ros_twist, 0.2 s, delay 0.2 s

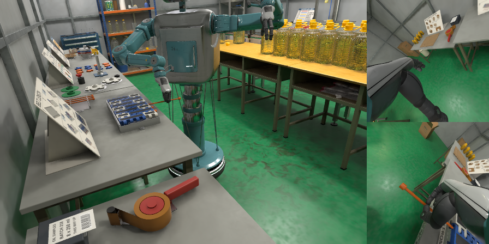R 450 16 884, -9 -16 -98, 74 65 -17, 0, tips 18 36 106, 19 53 108, 6 43 68. L 304 500 1189, 0 0 -100, -97 -25 0, 96, tips 15 26 116, 21 -120 116, 4 -119 117. Base. Camera 1589 582 1365, -83 -35 -43, -35 93 -8

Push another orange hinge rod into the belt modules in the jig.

right_twist: {linear: {x: 0.073, y: -0.072, z: 0.000}, angular: {x: 0.00, y: 0.00, z: 0.00}}
right_gripper: {position: 0.000}
right_thumb: {thumb_x: 0.000, thumb_y: 0.000, thumb_z: 0.000}
right_index: {index_x: 0.000, index_y: 0.000, index_z: 0.000}
right_middle: {middle_x: 0.000, middle_y: 0.000, middle_z: 0.000}
left_twist: {linear: {x: 0.000, y: 0.000, z: 0.000}, angular: {x: 0.00, y: 0.00, z: 0.00}}
left_gripper: {position: 0.096}
left_thumb: {thumb_x: 0.000, thumb_y: 0.000, thumb_z: 0.000}
left_index: {index_x: 0.000, index_y: 0.000, index_z: 0.000}
left_middle: {middle_x: 0.000, middle_y: 0.000, middle_z: 0.000}
cmd_vel: {linear: {x: 0.000, y: 0.000}, angular: {z: 0.00}}
